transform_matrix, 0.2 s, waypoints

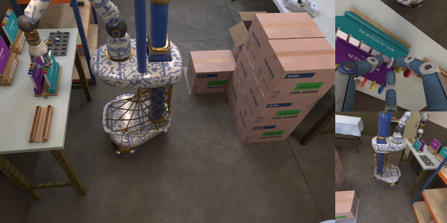R 445 107 932, -1 -1 -100, -4 100 -1, 25, tips 0 -24 147, 16 9 147, -18 10 147. Base. Camera -14 1177 1915, -12 -58 -80, -99 13 6
matrix: -0.999 -0.043 -0.012 0.445 -0.043 0.999 -0.009 0.107 0.012 -0.008 -1.000 0.932; gripper: 0.025; thumb: 0.000 -0.024 0.147; index: 0.016 0.009 0.147; middle: -0.018 0.010 0.147
base: 0.000 0.000 0.000

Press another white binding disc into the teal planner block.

matrix: -1.000 -0.008 -0.012 0.447 -0.008 1.000 -0.008 0.105 0.012 -0.008 -1.000 0.942; gripper: 0.004; thumb: 0.000 -0.012 0.142; index: 0.004 0.002 0.141; middle: -0.004 0.002 0.140
base: -0.001 0.000 0.000
